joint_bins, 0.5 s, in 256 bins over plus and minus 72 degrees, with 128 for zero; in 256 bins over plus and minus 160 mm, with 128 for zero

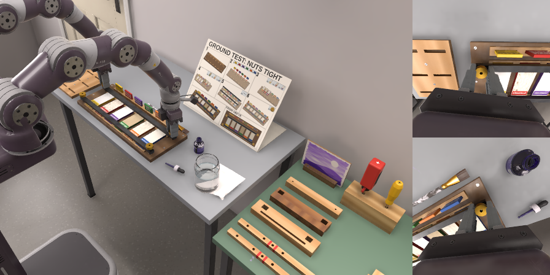R joints 0 66 22 57 0 35 -162, 553 -189 878, 0 0 -100, -32 -95 0, 26. L joints 8 74 7 64 0 35 161, 557 259 879, 0 0 -100, -18 -98 0, 26. Torso joints 848. Base. Camera -141 -1007 1828, 54 50 -68, 69 -72 2

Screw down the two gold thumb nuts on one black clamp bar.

128 128 128 128 128 127 228 1 128 128 130 127 127 127 29 0 128 128 128 128
